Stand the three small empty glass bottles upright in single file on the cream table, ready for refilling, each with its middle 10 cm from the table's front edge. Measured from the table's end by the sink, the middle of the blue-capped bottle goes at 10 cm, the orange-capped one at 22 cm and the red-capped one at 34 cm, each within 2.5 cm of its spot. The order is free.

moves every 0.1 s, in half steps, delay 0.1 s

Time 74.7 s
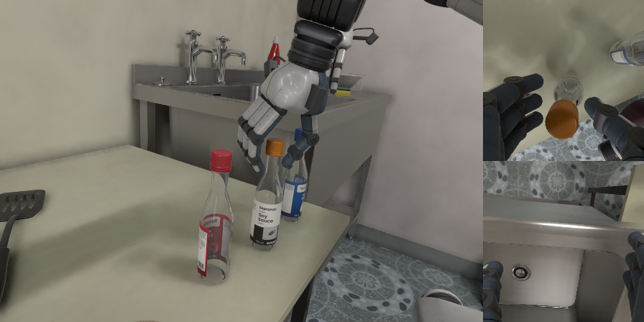C518 R559513452500600500458500409126t500425645i523574647m500574647r477574647e635443475 L515539363481597517592512536045t500532645i523470647m500470647r477470646e523436289

hold
L500492500t500508500i500492500m500492500r500492500
L500480500
L500460500r500493500
L500442500t500503500i500497500m500498500r500497500e513480474
L500424500t500509500i500491500m500492500r500491500e519474468
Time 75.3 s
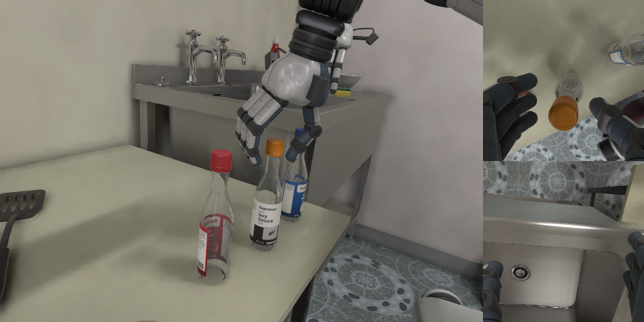C518 R559513452500600500458500409126t500425645i523574647m500574647r477574647e635443475 L515534363481597517592512536058t500538645i523464647m500463647r477464646e525434287

L498412496t500516500i500484500m500484500r500484500e522472465
L495408491e524474461
L492410483r500490500e523478457
L489424475m500496499e515492454
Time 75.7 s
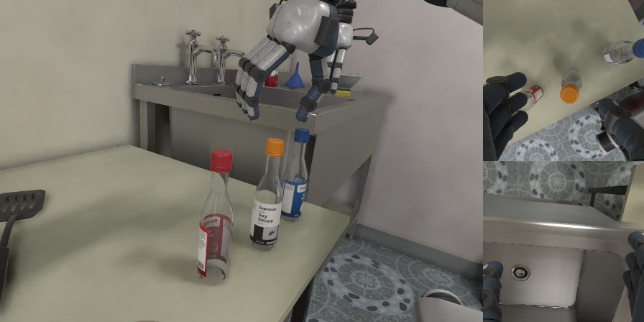C518 R559513452500600500458500409126t500425645i523574647m500574647r477574647e635443475 L515516362481597517592512536081t500549645i523451647m500451647r477451647e529428280

L487440473e501512454
L490462479e498512466
L492478487e500506482
L497488494
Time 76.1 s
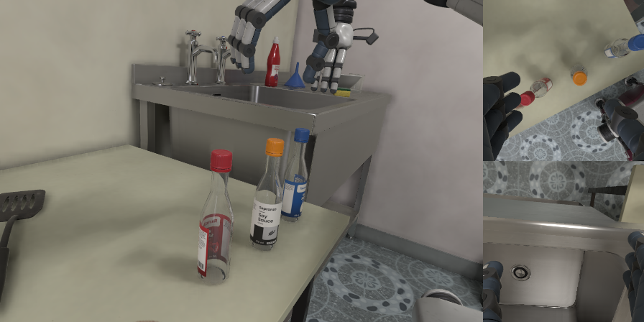C518 R559513452500600500458500409126t500425645i523574647m500574647r477574647e635443475 L513503357481597517592512536090t500554645i523447647m500447646r477447647e531428270

hold
hold
hold
hold
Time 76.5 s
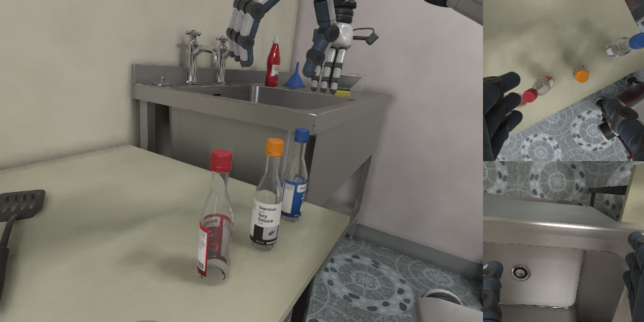C518 R559513452500600500458500409126t500425645i523574647m500574647r477574647e635443475 L512502356481597517592512536090t500554645i523447647m500447646r477447647e531429269

hold
L500500500
hold
hold
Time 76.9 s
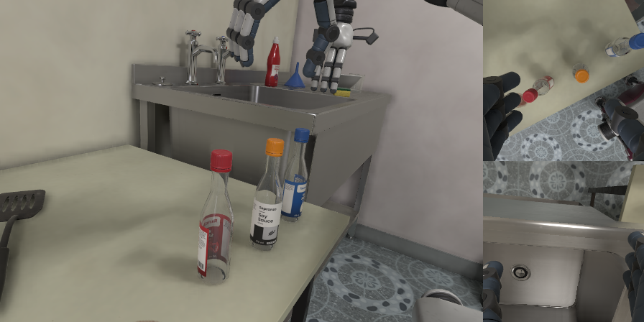C518 R559513452500600500458500409126t500425645i523574647m500574647r477574647e635443475 L512502357481597517592512536090t500554645i523447647m500447646r477447647e531429269

hold
hold
hold
hold
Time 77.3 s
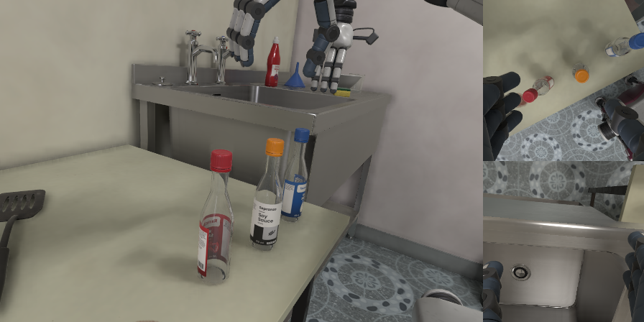C518 R559513452500600500458500409126t500425645i523574647m500574647r477574647e635443475 L512502356481597517592512536090t500554645i523447647m500447646r477447647e531428269

done
